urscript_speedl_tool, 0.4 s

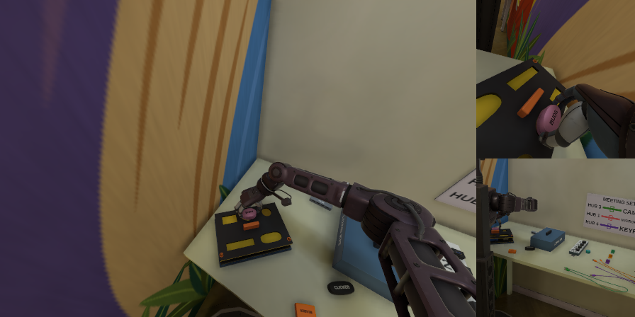R 41 531 316, 0 100 0, -98 0 -20, 50, tips 13 8 104, 20 71 106, 5 70 105, -9 36 47, -18 35 43. Base. Camera 1391, 0 65 76, 100 0 0

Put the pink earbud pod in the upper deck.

speedl(in_tool([0.001, 0.000, 0.019, 0.00, 0.00, 0.00]), a=5)
rq_move(144)
set_thumb([0.000, 0.000, 0.000])
set_index([0.000, 0.000, 0.000])
set_middle([0.000, 0.000, 0.000])
set_ring([0.000, 0.000, 0.000])
set_little([0.000, 0.000, 0.000])
set_base([0.000, 0.000, 0.000])
